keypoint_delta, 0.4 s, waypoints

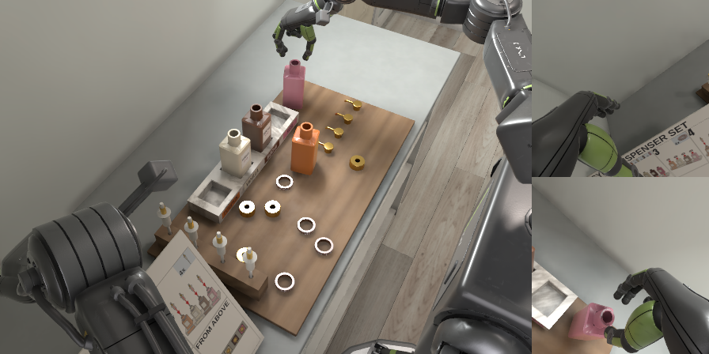R 66 747 990, 0 100 -1, -92 0 38, 42, tips 15 19 124, 24 75 126, 6 76 125, -10 40 66, -21 39 60. L -215 509 244, 0 100 0, 86 0 -51, 96, tips 15 12 123, 21 -106 124, 4 -106 125, -13 -107 122, -28 -104 102. Base. Camera 920, -1 78 63, 100 1 0

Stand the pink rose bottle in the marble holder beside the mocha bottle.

R502532496483500507517500493t500511500i500490500m500490500r500500500l500500500 L500500499500500501500500501t500500500 B500499500
